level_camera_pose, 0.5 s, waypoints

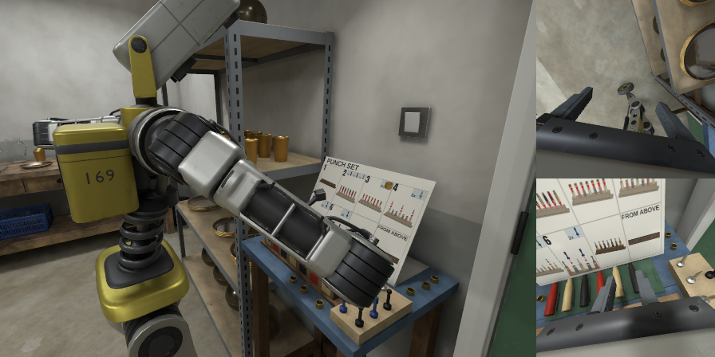R 171 372 674, 72 61 34, 45 -3 -89, 35. L -454 338 1020, 0 100 0, 100 0 -8, 110. Base. Camera 482, 0 28 96, 100 2 0
R543593419572561534545497411035 L386585505500600500600500492110 B500500500

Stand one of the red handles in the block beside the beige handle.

R545600435530594515549498413035
